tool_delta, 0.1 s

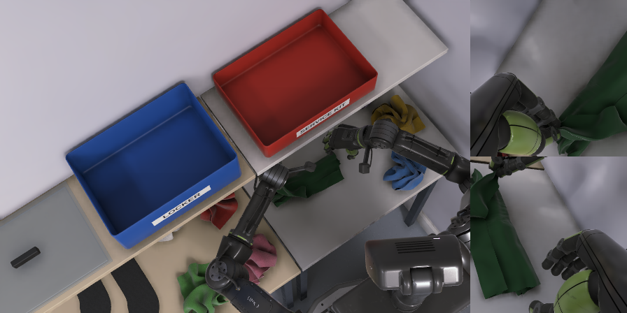R 136 1850 738, 0 100 1, -93 0 37, 41, tips 15 18 125, 21 75 125, 4 75 125, -13 76 122, -28 78 109. L -51 1861 652, 5 96 -26, 19 -27 -94, 0, tips 14 -40 125, 20 -52 126, 5 -45 124, -12 -47 122, -27 -49 109. Base. Camera 1932, -9 92 37, 100 10 0

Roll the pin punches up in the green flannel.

R500500500500500500499t500500500i500500500m500500500r500500500l500500500 L497514498506501495500t504472488i500518493m500506497r500500500l499500500 B500500500
